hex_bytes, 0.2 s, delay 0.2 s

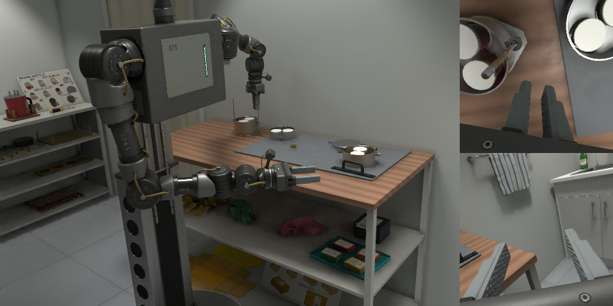R 223 505 1264, 100 0 2, 2 0 -100, 64. L 98 481 2131, -1 100 1, 37 2 -93, 14. Base. Camera 1438, -2 32 95, 100 7 0

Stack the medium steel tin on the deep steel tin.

8008008008008008006BB8B3AA983E8098007D9DFA800800800
